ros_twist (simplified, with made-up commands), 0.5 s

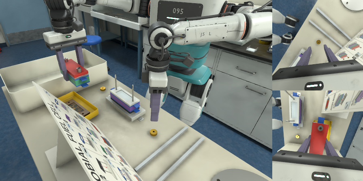R 579 -219 178, 0 0 -100, 97 -24 0, 54. L 521 106 110, 0 0 -100, 85 53 0, 57. Base. Camera 930 305 499, -69 -46 -56, -56 83 1

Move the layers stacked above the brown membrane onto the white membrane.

right_twist: {linear: {x: -0.083, y: 0.099, z: 0.005}, angular: {x: -0.01, y: 0.01, z: 0.00}}
right_gripper: {position: 0.038}
left_twist: {linear: {x: 0.005, y: 0.014, z: -0.107}, angular: {x: 0.00, y: 0.00, z: 0.85}}
left_gripper: {position: 0.054}
cmd_vel: {linear: {x: 0.000, y: 0.000}, angular: {z: 0.000}}
